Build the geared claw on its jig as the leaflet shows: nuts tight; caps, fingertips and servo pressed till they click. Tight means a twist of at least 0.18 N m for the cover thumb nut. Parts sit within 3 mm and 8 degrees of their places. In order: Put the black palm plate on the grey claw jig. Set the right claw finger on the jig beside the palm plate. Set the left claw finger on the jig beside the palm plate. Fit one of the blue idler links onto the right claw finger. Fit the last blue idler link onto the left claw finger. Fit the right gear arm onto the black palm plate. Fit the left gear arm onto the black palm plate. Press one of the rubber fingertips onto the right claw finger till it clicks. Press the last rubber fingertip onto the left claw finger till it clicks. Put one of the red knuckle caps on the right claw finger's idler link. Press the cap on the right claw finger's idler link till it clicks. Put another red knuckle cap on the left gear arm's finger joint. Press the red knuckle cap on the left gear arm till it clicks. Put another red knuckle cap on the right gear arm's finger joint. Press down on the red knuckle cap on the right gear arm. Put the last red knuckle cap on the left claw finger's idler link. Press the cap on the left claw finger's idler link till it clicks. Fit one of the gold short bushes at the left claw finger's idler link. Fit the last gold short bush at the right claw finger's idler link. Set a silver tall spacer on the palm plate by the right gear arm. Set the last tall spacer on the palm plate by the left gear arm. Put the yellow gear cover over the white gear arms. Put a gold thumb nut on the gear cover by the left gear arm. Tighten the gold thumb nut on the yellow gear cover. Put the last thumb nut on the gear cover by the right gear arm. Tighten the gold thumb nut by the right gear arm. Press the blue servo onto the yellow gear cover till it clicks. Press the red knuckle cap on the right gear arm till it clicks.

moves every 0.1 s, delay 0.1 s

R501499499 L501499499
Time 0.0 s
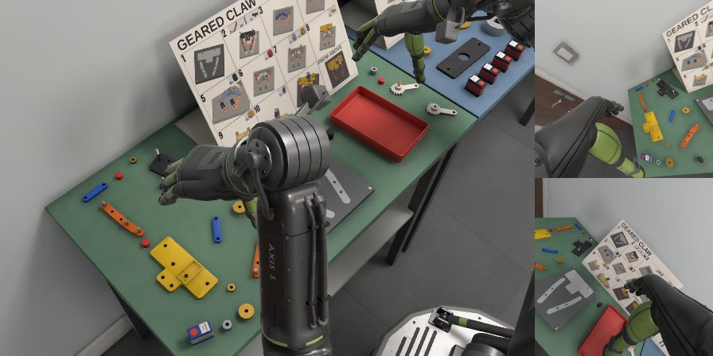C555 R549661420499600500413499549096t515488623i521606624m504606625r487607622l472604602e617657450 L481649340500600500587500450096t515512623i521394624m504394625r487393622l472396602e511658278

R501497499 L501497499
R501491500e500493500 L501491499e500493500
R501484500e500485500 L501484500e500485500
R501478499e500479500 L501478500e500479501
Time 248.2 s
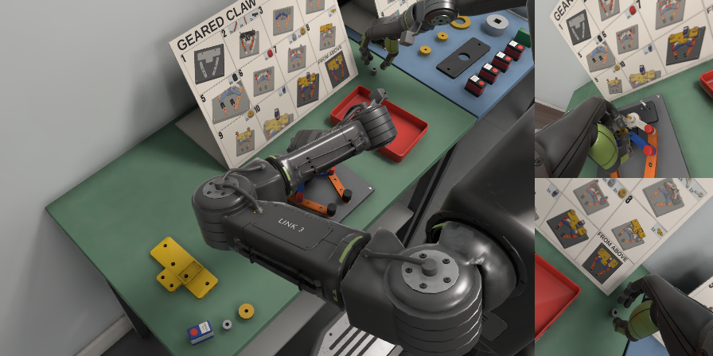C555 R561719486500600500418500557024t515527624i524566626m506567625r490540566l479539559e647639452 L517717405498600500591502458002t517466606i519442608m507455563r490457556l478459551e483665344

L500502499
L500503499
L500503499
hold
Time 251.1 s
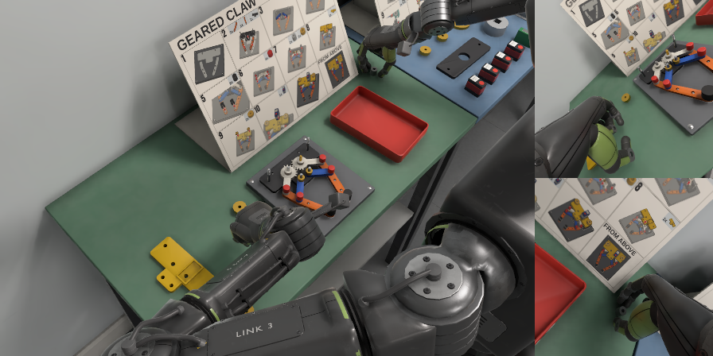C555 R560725485500600500418500557024t515527624i524566625m506567625r490540566l479539559e645641452 L491717357499600500555500417010t517471606i518435608m506456574r490460565l479461559e469644268

L483499448501515499500
L485499448500515499500
Ri500500501 L484501453500514500500
L486505465501511500500
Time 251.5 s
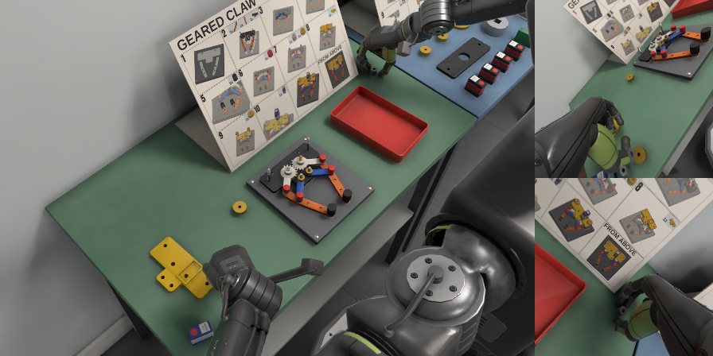C555 R560725485500600500418500557024t515527624i524566625m506567625r490540566l479539559e645641452 L484717337500600500538500407010t517471606i518435608m506456574r490460566l479461560e484638245

L489507477500508500500
L493505488
L498502497500502500500
hold
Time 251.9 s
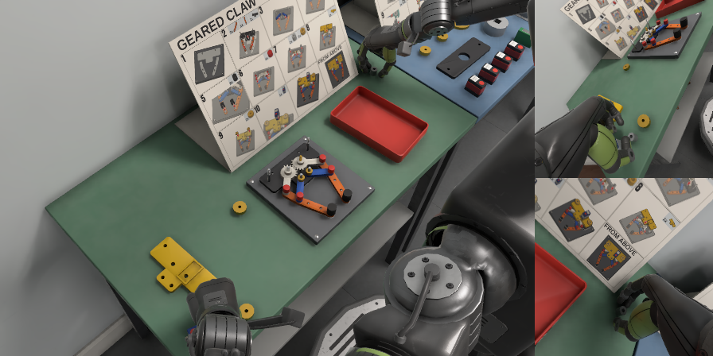C555 R560725485500600500418500557024t515527624i524566626m506567625r490540566l479539559e645641452 L479719326500600500526500403010t517471606i518435608m506456574r490460566l479461560e493634237

hold
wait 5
Lt500500501i500499502m500500501
Lt501507509i499491511m500499511
Lt501520517i500477517m499487534
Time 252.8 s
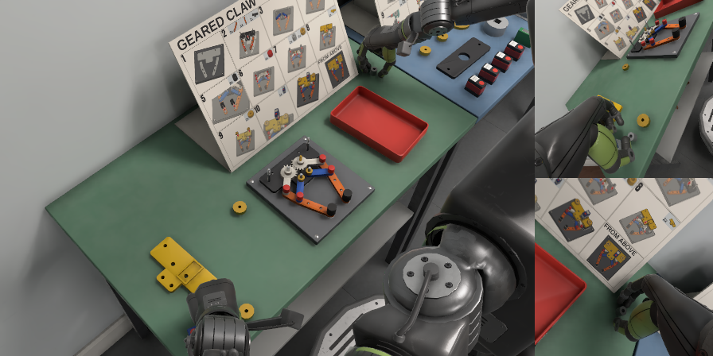C555 R560725485500600500418500557024t515527624i524566626m506567625r490540566l479539559e645641452 L479719326500600500525500403011t517471607i518435608m506456574r490460566l479461560e493634237

Lt500533515i503467513m498457547
Lt498532507i506472504m501443537
Li506487500m501458517
Lt498510499i504494499m502475502
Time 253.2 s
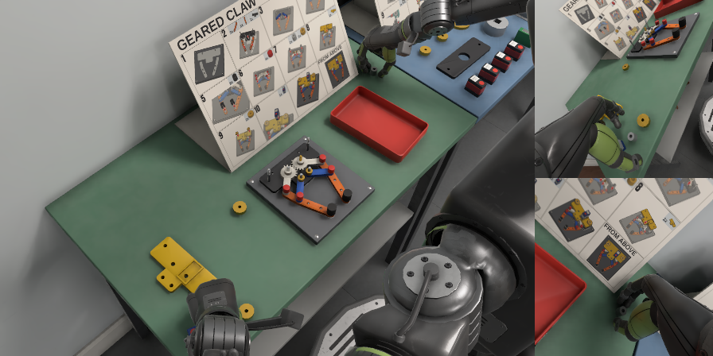C555 R560725485500600500418500557024t515527624i524566626m506567625r490540566l479539559e645641452 L479719326500600500525500403088t517507624i521398625m505409626r490460566l479461560e493634237

hold
hold
R501499501 Lt499488501i500512501m500510499
Lt500484502
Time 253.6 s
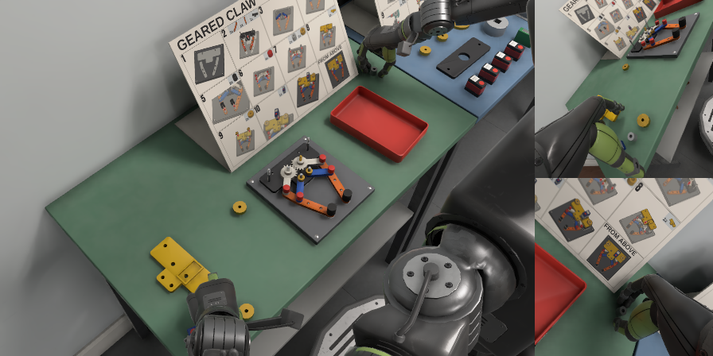C555 R560725485500600500418500557024t515527624i524566626m506567625r490540566l479539559e645641452 L479719326500600500525500403096t515512623i524395625m506394626r490460566l479461560e493634237

Lt500485501i500512500m500511500
Lt500488500i500510499m500512500
Lt500490500i500511500m500512501
Lt500488500i500512500m500512500
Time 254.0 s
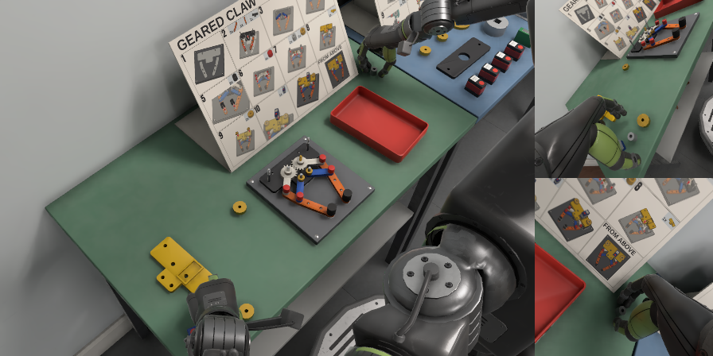C555 R561725485500600500418500557024t515527624i524566626m506567625r490540566l479539559e645641452 L479719326500600500525500403070t515494625i524411625m506409625r490460566l479461560e493634237

Rt500502500i500497500m500498500 Lt500489500i500512500m500512500
Rt500504500i500494500m500495500 Lt500491500i500512500m500512500
Rt500504500i500494500 Lt500491500i500511500m500512500
Rt500504500i500494499m500495500 Lt500492500i500505500m500506500
